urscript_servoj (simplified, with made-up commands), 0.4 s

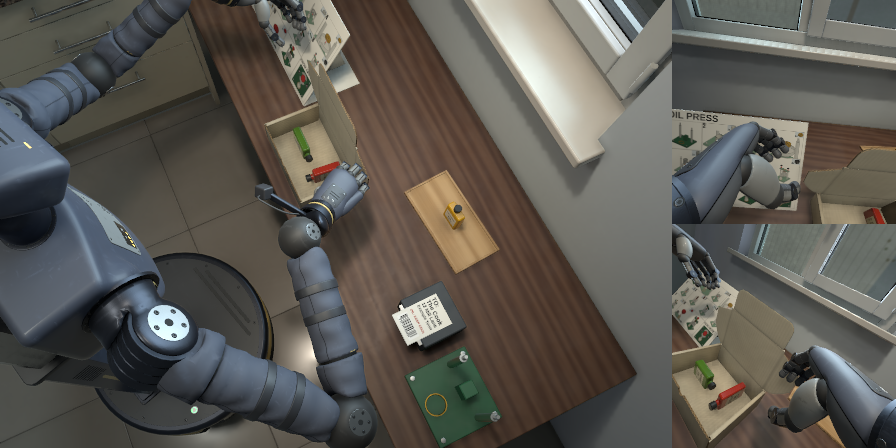R joints 43 57 -58 133 21 -62 71, 497 -140 889, 28 26 -92, 94 11 32, 44, tips 15 17 125, 21 76 125, 4 77 125, -12 77 121, -28 79 109. L joints 40 29 -16 89 58 -70 35, 650 181 924, 3 -67 -74, -100 -4 0, 44, tips 15 -18 125, 21 -76 125, 4 -76 125, -12 -77 122, -28 -79 110. Torso joints 628. Camera 196 -475 1976, 21 24 -95, 75 -66 0
right: servoj([0.7468, 0.9933, -1.0114, 2.3208, 0.3696, -1.0855, 1.2425])
right: rq_move(138)
right: set_thumb([0.015, 0.017, 0.125])
right: set_index([0.021, 0.076, 0.125])
right: set_middle([0.004, 0.077, 0.125])
right: set_ring([-0.012, 0.077, 0.121])
right: set_little([-0.028, 0.079, 0.109])
left: servoj([0.6906, 0.5035, -0.2728, 1.5559, 1.0171, -1.2259, 0.6041])
left: rq_move(139)
left: set_thumb([0.015, -0.018, 0.125])
left: set_index([0.021, -0.076, 0.125])
left: set_middle([0.004, -0.076, 0.125])
left: set_ring([-0.012, -0.077, 0.122])
left: set_little([-0.028, -0.079, 0.110])
set_torso([0.628])

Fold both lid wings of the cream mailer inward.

right: servoj([0.6638, 1.0143, -0.8430, 2.2893, 0.4080, -1.1588, 1.6444])
right: set_index([0.021, 0.075, 0.125])
left: servoj([0.6891, 0.5032, -0.2731, 1.5555, 1.0162, -1.2244, 0.6033])
left: rq_move(138)
left: set_thumb([0.015, -0.017, 0.125])
